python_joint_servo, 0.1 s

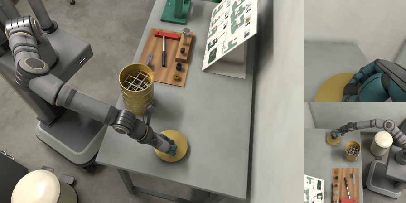R joints 38 76 57 65 118 -21 -131, 709 -11 44, 19 52 -84, 94 -35 0, 21, tips 13 21 104, 17 54 105, 3 55 105. Torso joints 525. Base. Camera 836 -308 882, -29 42 -86, 84 54 -2
arm.servo_j([0.668, 1.320, 0.999, 1.127, 2.054, -0.360, -2.285])
arm.gripper.move(0.021)
arm.move_thumb(0.013, 0.021, 0.104)
arm.move_index(0.017, 0.054, 0.105)
arm.move_middle(0.003, 0.055, 0.105)
torso.move(0.525)
base.move(0.000, 0.000, 0.000)

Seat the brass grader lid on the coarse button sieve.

arm.servo_j([0.685, 1.164, 0.977, 1.223, 2.057, -0.384, -2.139])
arm.gripper.move(0.006)
arm.move_thumb(0.015, 0.038, 0.100)
arm.move_index(0.017, 0.042, 0.101)
arm.move_middle(0.004, 0.050, 0.103)
